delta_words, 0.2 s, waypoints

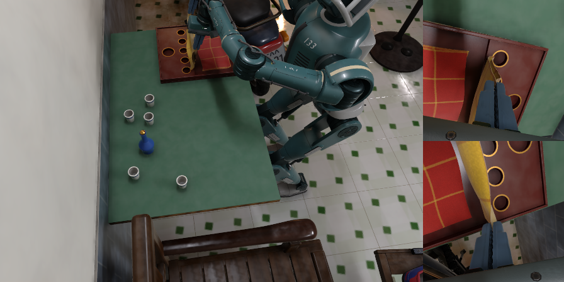R -78 932 1206, -27 96 -3, -95 -27 -13, 2. L -49 930 992, -28 96 -5, -95 -28 -14, 2. Base. Camera 1067, 1 86 51, 100 -1 0

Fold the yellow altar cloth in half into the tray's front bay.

R right 25 down 22 away 3 tipleft 2 open 1 L right 24 down 22 away 4 tipleft 2 close 2 B500500500
